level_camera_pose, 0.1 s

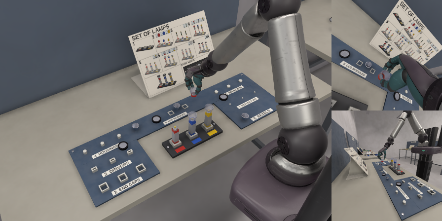R 90 837 973, 0 100 0, -53 0 85, 27, tips 15 25 124, 24 66 125, 6 67 125, -10 41 58, -21 41 52. Camera 962, -2 70 71, 100 3 0
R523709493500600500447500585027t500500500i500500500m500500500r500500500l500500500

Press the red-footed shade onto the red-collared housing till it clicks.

R516702478500600500447500585012t503529490i498484495m500486494r500501498
